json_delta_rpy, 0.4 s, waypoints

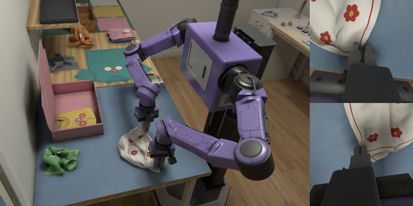R 358 45 48, 0 0 -100, 100 10 0, 2. L 356 225 13, 7 -1 -100, -99 13 -7, 12. Base. Camera 632 825 896, -28 -71 -64, -95 31 7

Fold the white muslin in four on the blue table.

{"right": {"position": {"x": 1.0, "y": 0.0, "z": -0.5}, "rotation": {"roll": 0.0, "pitch": 0.2, "yaw": 0.0}, "grip": 0.06}, "left": {"position": {"x": 7.3, "y": -0.2, "z": -2.2}, "rotation": {"roll": -0.4, "pitch": -2.2, "yaw": 0.3}, "grip": 0.06}}
